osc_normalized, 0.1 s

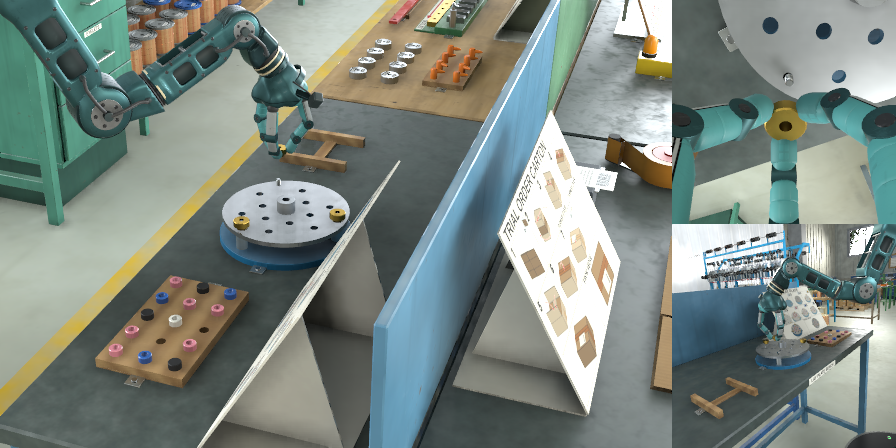R 535 -3 126, 0 0 -100, -98 19 0, 20, tips 0 -17 152, 16 9 152, -17 10 152. Base. Camera -131 -1537 940, 39 77 -50, 89 -45 1

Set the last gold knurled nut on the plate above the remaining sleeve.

[-0.006, -0.003, -0.015, 0.000, 0.000, 0.000, 0.93, 0.000, 0.000, 0.000, 0.000, 0.000, 0.000, 0.000, 0.000, 0.000, 0.000, 0.000, 0.000]
